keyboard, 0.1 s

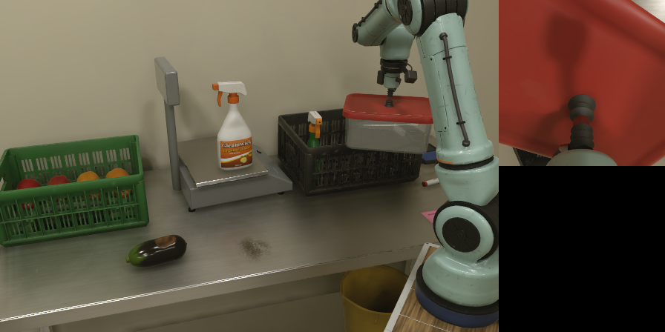R 371 453 1262, 1 100 0, -89 1 -45, 0. Camera 777, -1 45 89, 100 2 0

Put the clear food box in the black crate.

> d3 r3 w22 q4
